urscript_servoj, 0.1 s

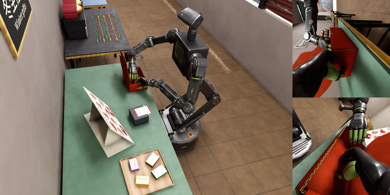R joints 43 46 -54 101 87 -66 -59, 431 -140 19, 14 3 -99, -10 99 1, 31, tips 15 24 124, 21 72 126, 4 70 126, -13 70 122, -27 72 109. L joints 15 29 -45 122 24 -45 -49, 429 9 43, 77 -10 -63, 3 99 -11, 7, tips 14 -38 123, 21 -60 124, 4 -59 124, -13 -59 122, -28 -59 110. Torso joints 381. Base. Camera 724 1331 1198, -20 -70 -68, -97 25 3
servoj([0.7523, 0.8100, -0.9362, 1.7698, 1.5204, -1.1587, -1.0364]) # right
rq_move(172) # right
set_thumb([0.015, 0.024, 0.124]) # right
set_index([0.021, 0.072, 0.126]) # right
set_middle([0.004, 0.070, 0.126]) # right
set_ring([-0.013, 0.070, 0.122]) # right
set_little([-0.027, 0.072, 0.109]) # right
servoj([0.2534, 0.5017, -0.7855, 2.1358, 0.4107, -0.7922, -0.8576]) # left
rq_move(238) # left
set_thumb([0.014, -0.038, 0.123]) # left
set_index([0.021, -0.060, 0.124]) # left
set_middle([0.004, -0.059, 0.124]) # left
set_ring([-0.013, -0.059, 0.122]) # left
set_little([-0.028, -0.059, 0.110]) # left
set_torso([0.381])
set_base([0.000, 0.000, 0.0000])

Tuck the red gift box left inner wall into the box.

servoj([0.7481, 0.8091, -0.9515, 1.7579, 1.4916, -1.1625, -1.0386]) # right
rq_move(212) # right
set_thumb([0.015, 0.025, 0.124]) # right
set_index([0.021, 0.059, 0.124]) # right
set_little([-0.028, 0.072, 0.109]) # right
servoj([0.2412, 0.5016, -0.7928, 2.1154, 0.4038, -0.7667, -0.8637]) # left
rq_move(255) # left
set_thumb([0.016, -0.042, 0.122]) # left
set_index([0.021, -0.058, 0.124]) # left
set_middle([0.004, -0.056, 0.123]) # left
set_ring([-0.012, -0.055, 0.120]) # left
set_little([-0.027, -0.057, 0.109]) # left
set_base([0.000, 0.000, 0.0006])
